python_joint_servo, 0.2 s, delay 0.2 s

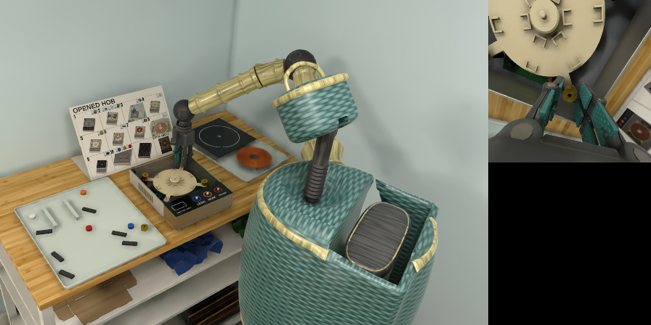R joints 126 49 28 97 -68 -58 -49, 748 -439 73, -1 0 -100, 98 -21 -1, 30. Torso joints 683. Base. Camera -215 926 1233, 37 -74 -57, -86 -50 10
arm.servo_j([2.204, 0.863, 0.495, 1.699, -1.178, -1.006, -0.860])
arm.gripper.move(0.030)
torso.move(0.683)
base.move(0.000, 0.000, 0.000)

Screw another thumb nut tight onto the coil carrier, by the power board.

arm.servo_j([2.152, 0.913, 0.592, 1.697, -1.243, -1.067, -1.672])
